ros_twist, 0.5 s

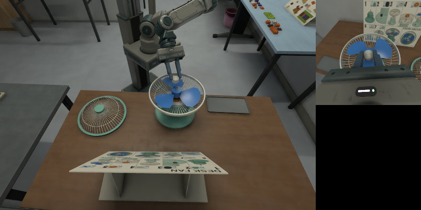R 552 -268 986, 72 -39 -57, -48 -88 0, 28. Base. Camera 873 -644 1430, -46 39 -79, 68 74 -3

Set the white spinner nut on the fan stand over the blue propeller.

twist: {linear: {x: 0.039, y: -0.022, z: -0.017}, angular: {x: 0.00, y: 0.00, z: 0.00}}
gripper: {position: 0.000}
cmd_vel: {linear: {x: 0.000, y: 0.000}, angular: {z: 0.000}}
